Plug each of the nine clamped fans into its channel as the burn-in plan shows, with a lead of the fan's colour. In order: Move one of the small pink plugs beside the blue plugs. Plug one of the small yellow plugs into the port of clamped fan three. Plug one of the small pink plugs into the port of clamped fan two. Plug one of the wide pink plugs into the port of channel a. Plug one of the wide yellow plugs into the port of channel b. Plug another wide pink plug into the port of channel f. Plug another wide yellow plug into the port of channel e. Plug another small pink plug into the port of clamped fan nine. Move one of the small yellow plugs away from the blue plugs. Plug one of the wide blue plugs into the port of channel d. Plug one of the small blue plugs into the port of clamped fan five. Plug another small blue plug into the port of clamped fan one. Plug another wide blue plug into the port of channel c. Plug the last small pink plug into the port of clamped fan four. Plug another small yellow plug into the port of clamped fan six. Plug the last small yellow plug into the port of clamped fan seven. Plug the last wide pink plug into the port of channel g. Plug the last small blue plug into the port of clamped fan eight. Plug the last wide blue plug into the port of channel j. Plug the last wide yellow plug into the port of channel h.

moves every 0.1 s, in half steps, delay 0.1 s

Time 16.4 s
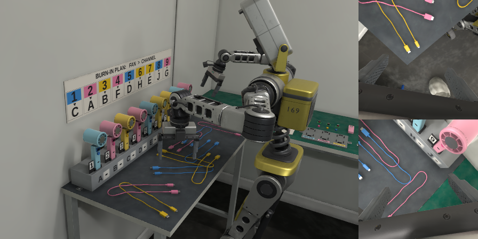C523 R549648709470595504454481587110e637597711 L505649516500600500599500513110e558592467

R556506505497504470500
R549502504498504474500
R541500501496502478500
R533500501497502482500
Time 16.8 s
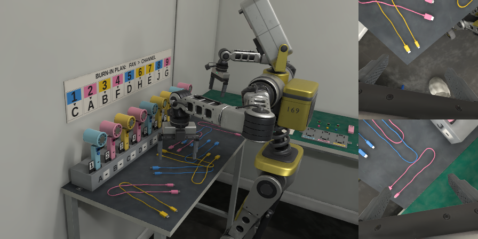C523 R562649710492600501454495588110e638597710 L505649516500600500599500513110e558592467

R524500500498502486500
R516500499498500490500
R508500501
hold
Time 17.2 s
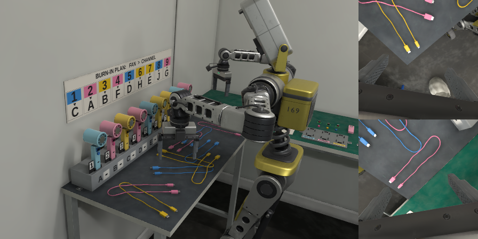C523 R566649710500600500454500589110e638597710 L505649516500600500599500513110e558592467

hold
L499506504502508500460
L498516513506516501460
L496526523510528500460
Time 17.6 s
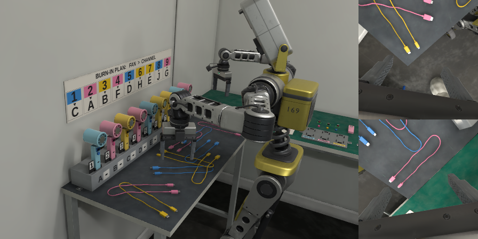C523 R566649710500600500454500589110e638597710 L505651517500600502600500507070e558593467

L493534532512540500472
L491544540514552498500
L489552544516558497500
L488554547517560495500
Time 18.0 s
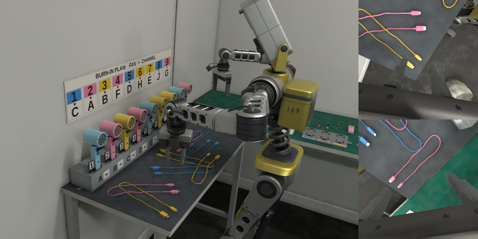C523 R566649710500600500454500589110e638597710 L503660526504599512595500470042e551594469

L488552547517560493500
L490552548517560491500
L490552548514562489500
L490552546512562488500
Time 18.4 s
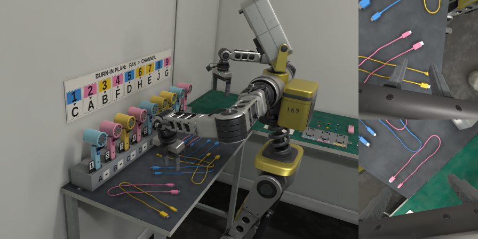C523 R566649710500600500454500589110e638597710 L500672536519596519571500430042e536599475

L490554546512560486500
L490554548510560486500
L490552546507560485500
L491546542506554485500e435534570
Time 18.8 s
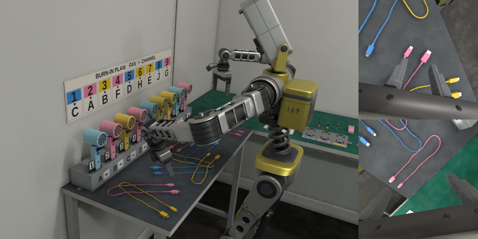C523 R566649710500600500454500589110e638597710 L498684547538591513532500405042e520608488

L492538536504544489500
L492526526501532494500
L496518515499522494500
L499510506
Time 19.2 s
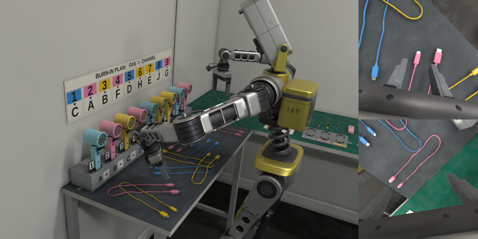C523 R566649710500600500454500589110e638597710 L497691553547588503505500400042e511613499

L500504502500502500500
L500500500
hold
L500500500500500500481
L502506500501500494500
